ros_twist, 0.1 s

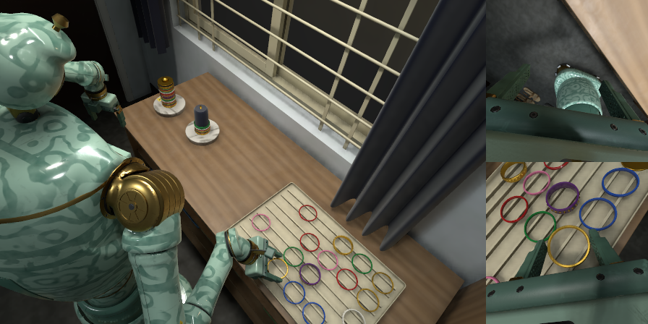R 229 -500 49, 26 -69 -68, -94 -35 0, 67. L 423 279 166, 1 0 -100, 17 -98 0, 110. Base. Camera -132 -501 980, 58 23 -78, 42 -90 5

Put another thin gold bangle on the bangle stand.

right_twist: {linear: {x: 0.121, y: 0.147, z: 0.101}, angular: {x: -0.04, y: 0.00, z: 0.58}}
right_gripper: {position: 0.064}
left_twist: {linear: {x: 0.000, y: 0.000, z: 0.000}, angular: {x: 0.00, y: 0.00, z: 0.00}}
left_gripper: {position: 0.110}
cmd_vel: {linear: {x: 0.000, y: 0.000}, angular: {z: 0.00}}
